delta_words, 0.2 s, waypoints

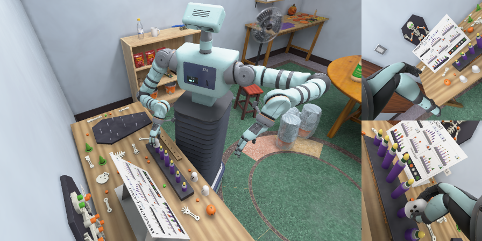R -158 843 804, -1 100 1, -52 0 -85, 28, tips 12 18 105, 20 58 105, 5 59 105. L 241 586 523, 0 100 0, 80 0 60, 81, tips 13 10 103, 18 -89 104, 3 -90 105. Base. Camera 957, -1 65 76, 100 2 0

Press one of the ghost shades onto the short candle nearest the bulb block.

R down 7 tipaway 0 close 15t501504499i499497500m500499500 L right 0 B500500500
